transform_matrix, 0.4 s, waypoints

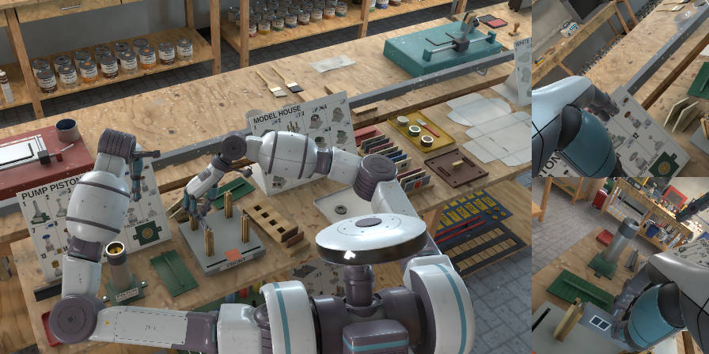R 640 356 160, -4 9 -100, -34 93 10, 1, tips 21 48 153, 33 69 155, 9 69 155. L 661 541 304, 0 0 -100, -100 0 0, 119, tips 22 14 152, 30 -130 154, 6 -130 154. Camera -663 388 1449, 74 -14 -66, -16 -99 3
right matrix: -0.938 -0.344 -0.042 0.640 -0.347 0.934 0.087 0.356 0.010 0.096 -0.995 0.160; gripper: 0.001; thumb: 0.021 0.048 0.153; index: 0.033 0.069 0.155; middle: 0.009 0.069 0.155
left matrix: 0.000 -1.000 0.000 0.661 -1.000 0.000 0.000 0.541 0.000 0.000 -1.000 0.304; gripper: 0.119; thumb: 0.022 0.014 0.152; index: 0.030 -0.130 0.154; middle: 0.006 -0.130 0.154

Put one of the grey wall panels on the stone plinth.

right matrix: -0.938 -0.345 -0.041 0.640 -0.347 0.933 0.096 0.356 0.005 0.104 -0.995 0.110; gripper: 0.000; thumb: 0.021 0.060 0.149; index: 0.033 0.064 0.153; middle: 0.008 0.062 0.152
